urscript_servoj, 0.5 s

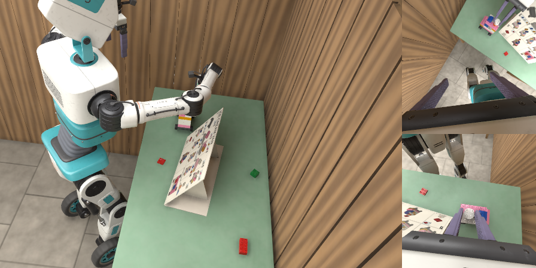R joints 86 18 -99 55 -64 86 -105, 521 -88 897, -30 27 -91, 66 75 0, 36. L joints 112 35 -60 118 -51 115 -82, 272 137 1196, 0 0 -100, 0 -100 0, 128. Torso joints 382. Base. Camera -361 -1124 2182, 47 49 -74, 79 -61 11
servoj([1.5065, 0.3143, -1.7203, 0.9536, -1.1133, 1.4948, -1.8282]) # right
rq_move(184) # right
servoj([1.9515, 0.6033, -1.0457, 2.0582, -0.8830, 2.0124, -1.4368]) # left
rq_move(0) # left
set_torso([0.382])
set_base([0.000, 0.000, 0.0000])

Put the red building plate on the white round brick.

servoj([1.5096, 0.3118, -1.7289, 0.9536, -1.1092, 1.4922, -1.8271]) # right
rq_move(168) # right
servoj([1.9420, 0.6080, -1.0487, 2.0724, -0.8901, 2.0044, -1.4352]) # left
set_torso([0.386])
set_base([0.000, 0.000, 0.0001])
